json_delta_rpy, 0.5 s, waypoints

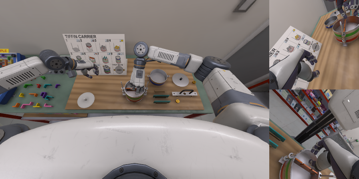R 368 -17 155, -8 17 -98, -100 0 8, 24, tips 15 27 124, 24 66 125, 6 67 125, -10 41 64, -22 39 58. L 467 272 163, 0 -1 -100, -71 70 0, 26, tips 15 -27 124, 24 -67 125, 6 -67 125, -10 -40 66, -21 -39 59. Base. Head 0 63. Camera 114 1 648, 45 0 -89, 0 -100 0

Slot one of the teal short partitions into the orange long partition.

{"right": {"position": {"x": -50.2, "y": -110.1, "z": -26.4}, "rotation": {"roll": -7.3, "pitch": -3.2, "yaw": 0.2}, "grip": 0.26, "thumb": {"thumb_x": 0.0, "thumb_y": -0.8, "thumb_z": 0.0}, "index": {"index_x": 0.0, "index_y": -0.1, "index_z": 0.0}, "middle": {"middle_x": 0.0, "middle_y": 0.2, "middle_z": 0.1}, "ring": {"ring_x": 0.0, "ring_y": -0.1, "ring_z": 1.1}, "little": {"little_x": 0.1, "little_y": -0.1, "little_z": 1.4}}, "left": {"position": {"x": -0.2, "y": -0.3, "z": 0.1}, "rotation": {"roll": 0.1, "pitch": 0.0, "yaw": 0.0}, "thumb": {"thumb_x": 0.0, "thumb_y": -0.1, "thumb_z": 0.0}, "index": {"index_x": 0.0, "index_y": 0.1, "index_z": 0.0}, "middle": {"middle_x": 0.0, "middle_y": 0.1, "middle_z": 0.0}, "ring": {"ring_x": 0.0, "ring_y": 0.1, "ring_z": 0.0}, "little": {"little_x": 0.3, "little_y": 0.0, "little_z": 0.0}}, "base": {"forward": 0.0, "left": -0.1, "turn_left": 0.0}}
